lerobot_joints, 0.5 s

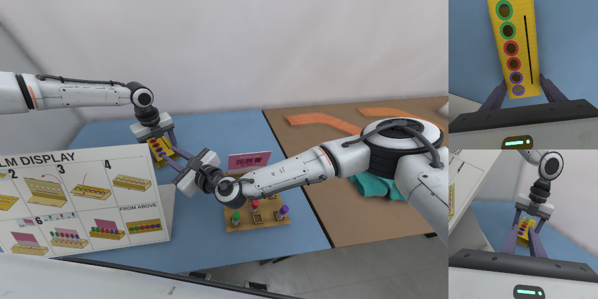R joints 84 5 -117 106 -19 -47 -78, 437 229 125, 52 82 -23, 85 -50 16, 27. L joints 103 46 -123 85 102 -67 81, 514 311 25, 0 0 -100, 73 -68 0, 82. Torso joints 331. Base. Head 8 48. Camera 148 11 498, 66 9 -74, 14 -99 0
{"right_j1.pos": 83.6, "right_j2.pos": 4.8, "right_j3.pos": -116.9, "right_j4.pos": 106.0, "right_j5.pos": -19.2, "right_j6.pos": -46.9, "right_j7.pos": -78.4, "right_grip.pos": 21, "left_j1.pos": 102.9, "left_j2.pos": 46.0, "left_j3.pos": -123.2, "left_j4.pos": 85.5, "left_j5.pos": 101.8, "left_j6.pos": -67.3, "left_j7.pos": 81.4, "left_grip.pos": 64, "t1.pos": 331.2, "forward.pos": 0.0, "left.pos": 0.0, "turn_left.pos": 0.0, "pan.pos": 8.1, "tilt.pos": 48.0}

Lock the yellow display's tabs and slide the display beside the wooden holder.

{"right_j1.pos": 87.9, "right_j2.pos": 29.0, "right_j3.pos": -110.3, "right_j4.pos": 113.3, "right_j5.pos": -33.8, "right_j6.pos": -10.7, "right_j7.pos": -70.7, "right_grip.pos": 21, "left_j1.pos": 103.3, "left_j2.pos": 45.6, "left_j3.pos": -123.0, "left_j4.pos": 86.2, "left_j5.pos": 101.5, "left_j6.pos": -67.1, "left_j7.pos": 84.9, "left_grip.pos": 59, "t1.pos": 335.6, "forward.pos": -0.1, "left.pos": 0.0, "turn_left.pos": 0.0, "pan.pos": 8.0, "tilt.pos": 47.9}
